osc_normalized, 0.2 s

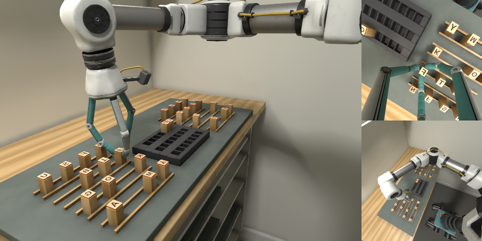R 535 -16 60, 0 -16 -99, 0 99 -16, 19, tips 0 -14 200, 15 8 200, -16 8 200. Base. Camera 154 386 339, 45 -82 -36, -88 -48 -1

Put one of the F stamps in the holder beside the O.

[0.003, 0.002, -0.006, 0.000, 0.000, 0.000, 0.98, 0.000, -0.016, -0.012, 0.000, 0.005, -0.014, -0.004, 0.006, -0.014, 0.000, 0.000, 0.000]
